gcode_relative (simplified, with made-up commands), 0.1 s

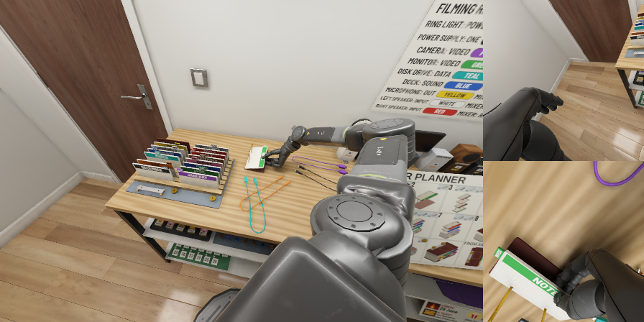R 414 -570 33, 75 55 -36, -30 -21 -93, 0, tips 15 40 124, 23 54 125, 6 54 125, -10 43 55, -22 42 51. L 270 340 477, 0 0 -100, -100 0 0, 96, tips 15 12 123, 21 -106 124, 4 -106 125, -13 -107 122, -28 -104 102. Base. Head -44 42. Camera 63 -59 586, 52 -51 -69, -69 -72 2

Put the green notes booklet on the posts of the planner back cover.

T1 G91 G1 X0.3 Y7.9 Z0.0 A-0.1 B0.0 C-1.5 S0.0
